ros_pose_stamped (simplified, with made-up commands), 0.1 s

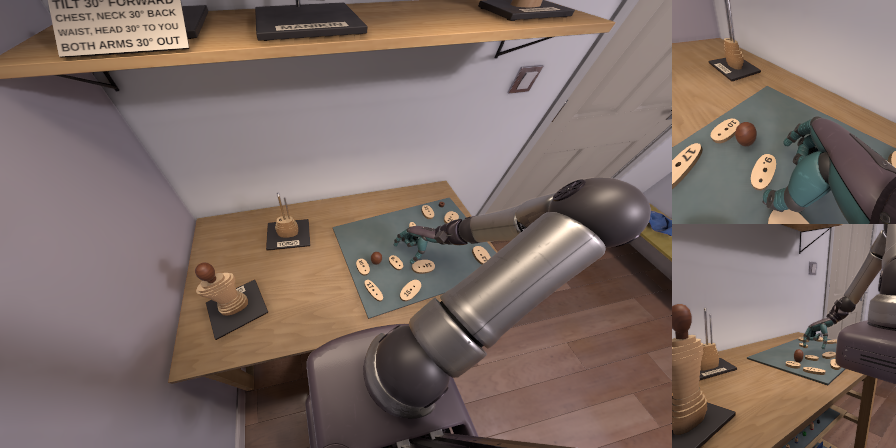R 416 -193 67, -16 43 -89, 94 34 0, 46, tips 15 5 124, 15 88 126, 6 43 74, -10 40 66, -21 39 59. Base. Camera 15 136 806, 61 -13 -79, -21 -98 0
pose: {position: {x: 0.4160, y: -0.1929, z: 0.0673}, orientation: {x: -0.558, y: -0.796, z: -0.133, w: 0.192}}
gripper: {position: 0.0459}
thumb: {thumb_x: 0.0153, thumb_y: 0.0049, thumb_z: 0.1244}
index: {index_x: 0.0151, index_y: 0.0885, index_z: 0.1256}
middle: {middle_x: 0.0065, middle_y: 0.0433, middle_z: 0.0740}
ring: {ring_x: -0.0098, ring_y: 0.0402, ring_z: 0.0664}
little: {little_x: -0.0209, little_y: 0.0395, little_z: 0.0593}
base: {forward: 0.0000, left: 0.0000, turn_left: 0.000}

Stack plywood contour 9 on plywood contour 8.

pose: {position: {x: 0.4132, y: -0.1867, z: 0.0606}, orientation: {x: -0.558, y: -0.796, z: -0.133, w: 0.192}}
gripper: {position: 0.0458}
thumb: {thumb_x: 0.0154, thumb_y: 0.0047, thumb_z: 0.1244}
index: {index_x: 0.0151, index_y: 0.0887, index_z: 0.1256}
middle: {middle_x: 0.0065, middle_y: 0.0433, middle_z: 0.0734}
ring: {ring_x: -0.0099, ring_y: 0.0403, ring_z: 0.0667}
little: {little_x: -0.0206, little_y: 0.0395, little_z: 0.0588}
base: {forward: -0.0001, left: -0.0001, turn_left: 0.000}
